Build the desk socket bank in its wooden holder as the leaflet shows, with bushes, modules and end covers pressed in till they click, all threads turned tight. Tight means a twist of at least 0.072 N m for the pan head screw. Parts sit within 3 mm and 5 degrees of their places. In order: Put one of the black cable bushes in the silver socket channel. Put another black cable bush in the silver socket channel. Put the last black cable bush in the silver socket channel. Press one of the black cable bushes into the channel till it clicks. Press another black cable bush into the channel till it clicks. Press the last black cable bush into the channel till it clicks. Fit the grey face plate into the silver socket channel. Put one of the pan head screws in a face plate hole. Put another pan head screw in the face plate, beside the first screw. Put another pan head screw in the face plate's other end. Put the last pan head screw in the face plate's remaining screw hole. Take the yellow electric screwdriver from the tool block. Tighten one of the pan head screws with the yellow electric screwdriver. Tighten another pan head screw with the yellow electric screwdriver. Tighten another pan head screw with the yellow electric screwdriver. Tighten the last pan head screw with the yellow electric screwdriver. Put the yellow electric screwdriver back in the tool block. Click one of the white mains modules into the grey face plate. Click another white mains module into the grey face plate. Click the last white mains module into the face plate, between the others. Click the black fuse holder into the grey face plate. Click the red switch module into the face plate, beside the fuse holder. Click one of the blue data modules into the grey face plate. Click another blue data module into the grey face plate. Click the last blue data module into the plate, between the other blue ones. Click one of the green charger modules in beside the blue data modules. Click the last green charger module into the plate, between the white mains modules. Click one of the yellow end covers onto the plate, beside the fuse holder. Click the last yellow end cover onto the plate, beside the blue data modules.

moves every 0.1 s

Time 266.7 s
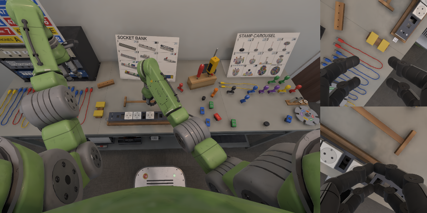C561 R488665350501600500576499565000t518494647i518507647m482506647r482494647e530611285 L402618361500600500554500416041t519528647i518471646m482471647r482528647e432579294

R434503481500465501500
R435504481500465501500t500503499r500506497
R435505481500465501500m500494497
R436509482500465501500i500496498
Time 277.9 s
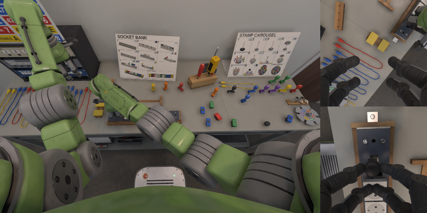C561 R443675338501600500498500600019t518481646i518516647m482504647r482493646e501600289 L402617361500600500554500416041t519528647i518471646m482471647r482528647e433578293

hold
hold
R502499499500501501500
hold
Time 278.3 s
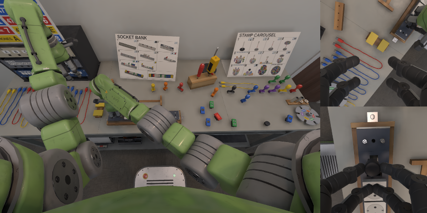C561 R443675338500600500498500600019t518481646i518516647m482504647r482493646e501600289 L402617361500600500554500416041t519528647i518471646m482471647r482528647e432578293

R501504500500500501500
R501511501500499501500
R502513501500498500500
hold
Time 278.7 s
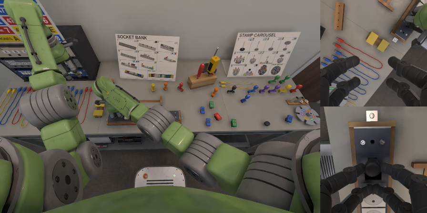C561 R443679339500600500497500600019t518481646i518516647m482504647r482493646e501601290 L402617361500600500554500416041t519528647i518471646m482471647r482528647e432578293

hold
R501499499
hold
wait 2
R501501499
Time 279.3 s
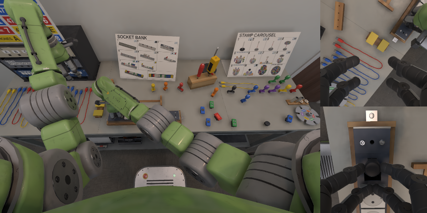C561 R443679339500600500497500600019t518481646i518516647m482504647r482493646e501601290 L402617361500600500554500416041t519528647i518471646m482471647r482528647e432578293

R502503499
R502505499
hold
hold
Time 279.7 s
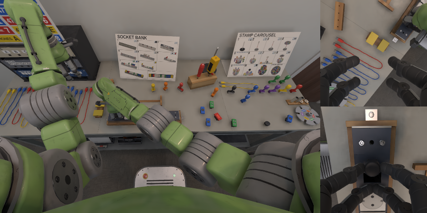C561 R443681339500600500497500600019t518481646i518516647m482504647r482493646e501601290 L402617361500600500554500416041t519528647i518471646m482471647r482528647e432578293

R501499498
hold
hold
hold
R502499499
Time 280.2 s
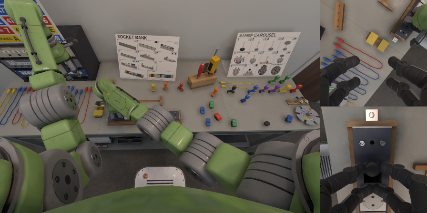C561 R443681339500600500497500600019t518481646i518516647m482504647r482493646e501601290 L402617361500600500554500416041t519528647i518471646m482471647r482528647e432578293

R503498499
hold
hold
hold
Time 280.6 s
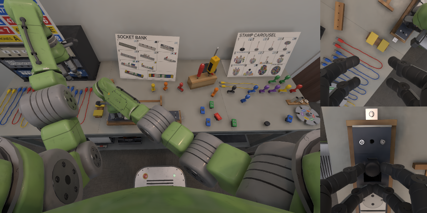C561 R443681339500600500497500600019t518481646i518516647m482504647r482492646e501602290 L402617361500600500554500416041t519528647i518471646m482471647r482528647e432578293

Rt500506498i500492497m500492496r500508496
Rt500502499i500497499m500497499r500503499
Rt500499500i500501500m500501500r500499500
Rt500499500i500501500m500501500r500499500
Rt500498500i500502500m500502500r500498500
Rt500498500i500502500m500502500r500498500
Rt500495500i500505500m500507500r500493500
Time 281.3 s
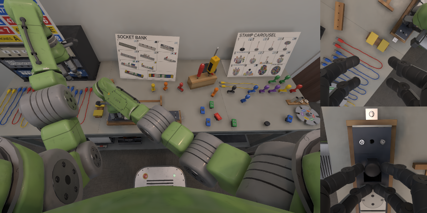C561 R443681339500600500497500600025t518478646i518519647m482507647r482490647e501602290 L402617361500600500554500416041t519528647i518471646m482471647r482528647e432578293

Rt500493500i500506500m500514500r500486500
Rt500496500m500516500
Rt500499500
Rt500503500
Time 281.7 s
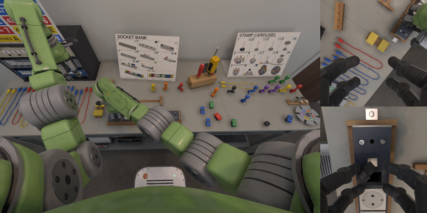C561 R443681339500600500497500600035t518473646i518524647m482523647r482477647e501602290 L402617361500600500554500416041t519528647i518471646m482471647r482528647e432578293

hold
hold
hold
hold
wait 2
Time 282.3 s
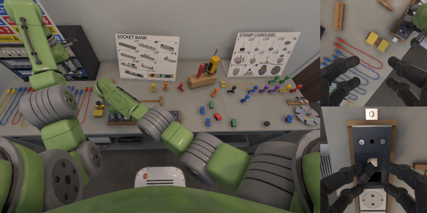C561 R443681339500600500497500600033t518476646i518524647m482524647r482476647e501602290 L402617361500600500554500416041t519528647i518471646m482471647r482528647e432578293

R501495499
R501491498
R501488498
R502489498
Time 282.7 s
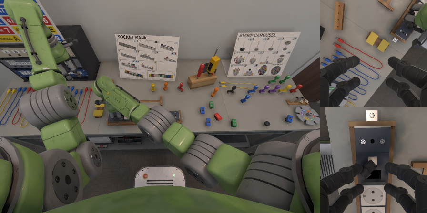C561 R443678339500600500497500600033t518476646i518524647m482524647r482476647e501601289 L402617361501600500554500416041t519528647i518471646m482471647r482528647e432578293

hold
hold
R501499499
hold
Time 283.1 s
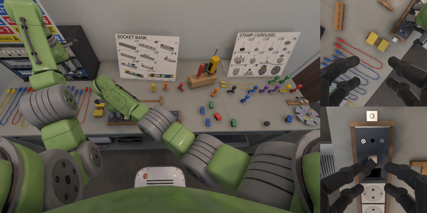C561 R443677339500600500497500600033t518476646i518524647m482524647r482476647e501601289 L402617361500600500554500416041t519528647i518471646m482471647r482528647e432578293

R503497499501502500500t500497500i500502500m500503500r500497500 L503502499500501500500t500496500i500503500m500503500r500497500
R513487499501508500500i500503500r500496500 L510515501499508499500t500495499i500506499m500507499r500493499
R527477499500516500500t500497500 L519532503497517498500t500482494i500525492m500525491r500474491e504524506
R546477501499526500500 L527546506496525497500t500498500i500501500m500502500r500498500
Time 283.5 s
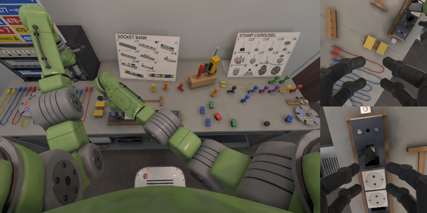C561 R450671339500600501512499599038t518473646i518527647m482527647r482473647e507602287 L407626362503600497539496408015t519516644i518485643m482486643r482513643e434583294

R561484501499533500500 L532553508497530495500t500504502i500495502m500494502r500506502
R568489501499536500500 L536556510497531494500t500508503
R570491501499537499500 L538556508498532493500
R569493502499537499500 L538551498498532493500
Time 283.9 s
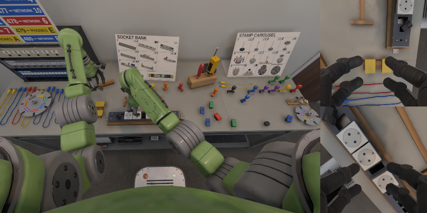C561 R477666340499600501559500580039t518472646i518527647m482527647r482472647e524609280 L421650365508599489494490401032t519524647i518476646m482476647r482524647e437597298

R569495501499537499500 L538547484499532492500
R569496501499536499500 L536538466500531491500
R570498501499537498500e517505493 L532531451500530491500e515524461
R570500501499537498500e526510487 L529525444500530491500
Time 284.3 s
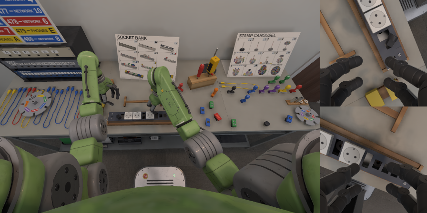C561 R505666341499600500592501540039t518472646i518527647m482527647r482472647e538614273 L436666350514598484451492413033t519524647i518476647m482476647r482524647e443610288

R570503501500537499500e525510487 L526522444499529490500
R570506501500536499500 L522519452499525491500
R567506503500535499500 L517513464499520493500
R557507502499530499500 L510508480499511496500
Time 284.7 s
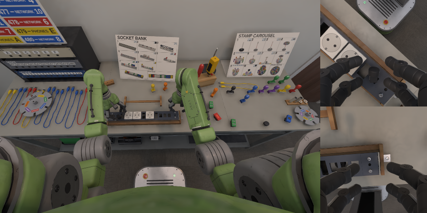C561 R533668343499600501600501490039t518472646i518527647m482527647r482472647e547618268 L444673333518596478424499435033t519524647i518476647m482476647r482524647e448617272

R544505501499524499500 L504502493499504498500
R525503500500514499500 L500500499
hold
hold
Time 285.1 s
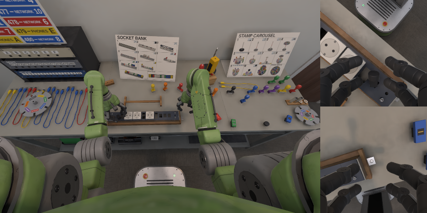C561 R541669342499600500596501474039t518472646i518527647m482527647r482472647e550619266 L444673332519596477423500436033t519524647i518476647m482476647r482524647e448617271

R500499499500500499500
hold
L501501499
L501511499
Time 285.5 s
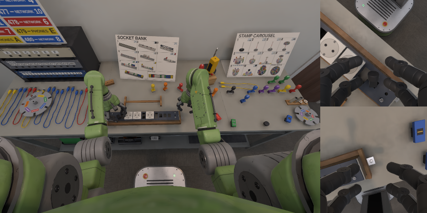C561 R541669343500600500596500474039t518472646i518527647m482527647r482472647e550619267 L444674332519596477424500435033t519524647i518476647m482476647r482524647e448617271

L500521499
L499523499
L499519499
L500511499
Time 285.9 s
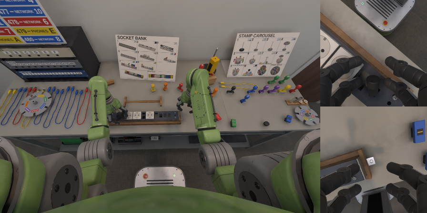C561 R542669343500600500596500474039t518472646i518527647m482527647r482472647e550619267 L444683332519595477424499436033t519524647i518476647m482476647r482524647e448622271

hold
hold
hold
Lt500494500i500505500m500505500r500495500
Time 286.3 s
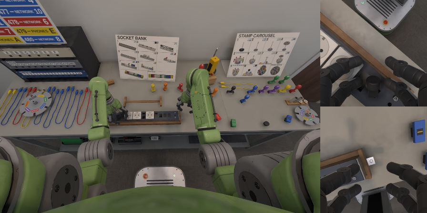C561 R541669343500600500596500474039t518472646i518527647m482527647r482472647e550619267 L444683332519596477424500435032t519524647i518476647m482476647r482524647e448623271

hold
Lt500494500i500505500m500505500r500495500
Lt500496500i500505500m500505500r500495500
Lt500499500i500502500m500502500r500498500
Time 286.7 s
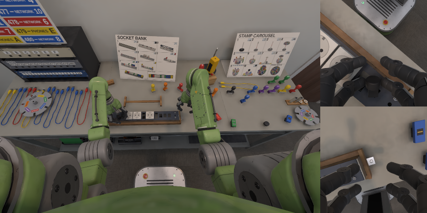C561 R541669343500600500596500474039t518472646i518527647m482527647r482472647e550619267 L444683332519596477424500435018t519516647i518482647m482481647r482518647e448623271

L501499499t500496498i500505498m500505498r500494498
Lt500493497i500509496m500510496r500489496
Lt500491497i500511496m500513495r500486495
Lt500494498r500487495
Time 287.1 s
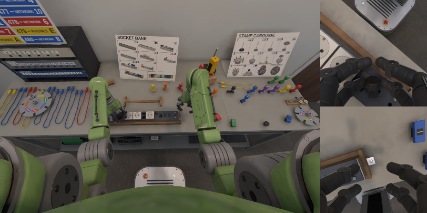C561 R541669343500600500596500474039t518472646i518527647m482527647r482472647e550619267 L444683332519596477424500435001t519509644i518491643m482483646r482517646e448623271

hold
Lt500507503i500492504m500503501r500498500
hold
Li500493503
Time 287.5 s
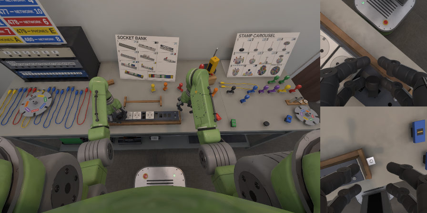C561 R541669343500600500596500474039t518472646i518527647m482527647r482472647e550619267 L444683332519596477424500435012t519514646i518486646m482482648r482518647e448623271

Lm500505500r500496500
Lt500501500m500506499
Lr500495499
L500500499m500506498
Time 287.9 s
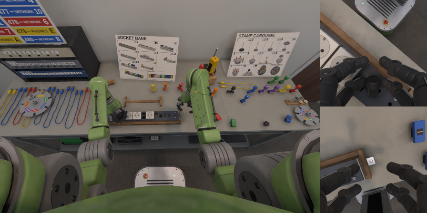C561 R541669343500600500596500474039t518472646i518527647m482527647r482472647e550619267 L444683332519596477424500435014t519515646i518485646m482482648r482518648e448623271

L500499499r500494498
L500497499m500507497r500493498
L500493499
L500485499m500507497r500492497
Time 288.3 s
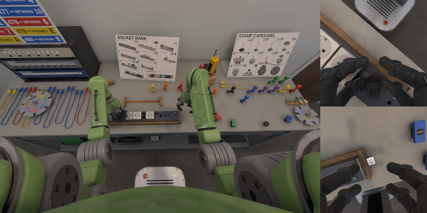C561 R542669343500600500596500474039t518472646i518527647m482527647r482472647e550619267 L444681332519596477424500436014t519515646i518485646m482483647r482518648e448622271

L500479499
L500477499m500508497r500491497
L500482499r500491497
hold
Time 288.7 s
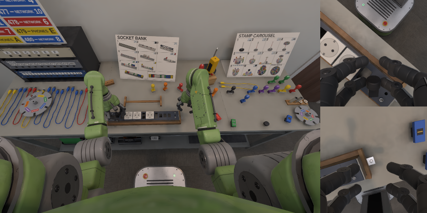C561 R541669343500600500596500474039t518472646i518527647m482527647r482472647e550619267 L444673332519596477424500435014t519515646i518485646m482483647r482518647e448617271

Lm500509497r500490496
hold
L501499499m500510497
Lr500489496
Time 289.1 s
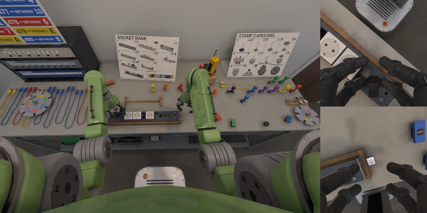C561 R542669343500600500596500474039t518472646i518527647m482527647r482472647e550619267 L444673332519596477424500435014t519515646i518485646m482483647r482517647e448617271

Lm500510496
L500499500500499500500m500511496
L496495508499488501500r500488496
L492491519497474502500m500511496
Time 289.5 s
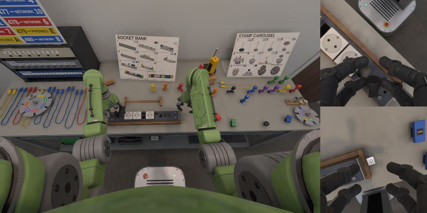C561 R541669343500600500596500474039t518472646i518527647m482527647r482472647e550619267 L443672335520595478431498427014t519515646i518485646m482483647r482517647e448616272

L489490527496466502500m500512496
L488493530496464503500r500487495
L488495531497463504500
L488495531497463505500
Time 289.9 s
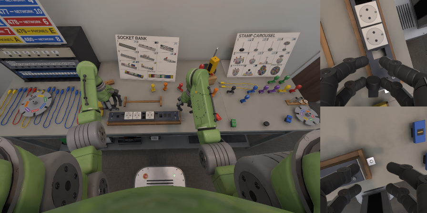C561 R542669343500600500596500474039t518472646i518527647m482527647r482472647e550619267 L439670347526595484477490403015t519515646i518485646m482483647r482517647e444610281

L488495530497463506500m500513495r500486495
Re500501501 L489494531498463507500e494485519
L490495531498463507500
L489495531498463508500m500514495r500485495
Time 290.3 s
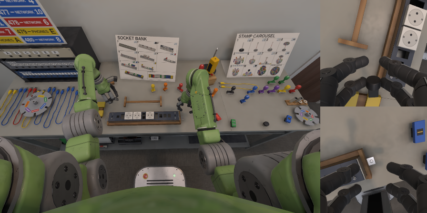C561 R541669343500600500596500474039t518472646i518527647m482527647r482472647e550620267 L434669361524597492530485406015t519515646i518485646m482483647r482517647e440605290

L489495531499463509500
L490495531499464510500e500496519
Re500499501 L490495531499464510500m500515495e501497522
L490495531499464511500r500484494e501492524
